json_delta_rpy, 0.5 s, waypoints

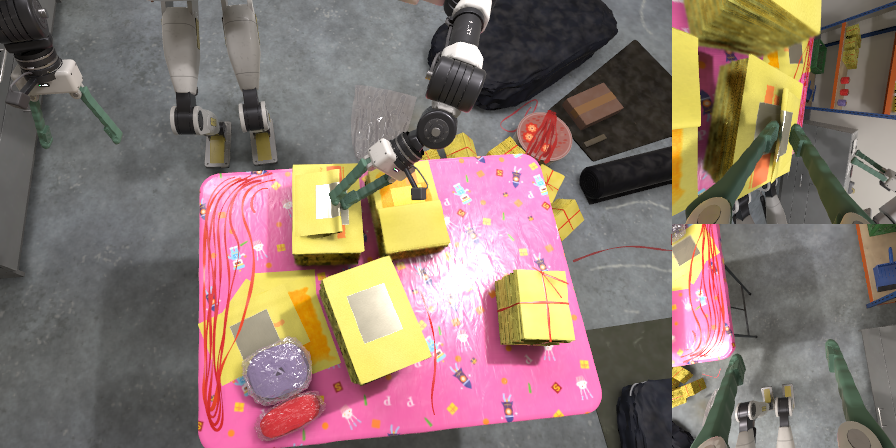R 514 -191 209, 34 0 -94, 0 -100 0, 124. L 667 330 155, 27 -72 -64, -4 -67 74, 18. Camera 1030 245 1035, -33 7 -94, 10 99 4

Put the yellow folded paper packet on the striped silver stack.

{"right": {"position": {"x": -0.2, "y": -0.1, "z": 0.1}}, "left": {"position": {"x": -0.4, "y": 13.4, "z": 16.0}}}
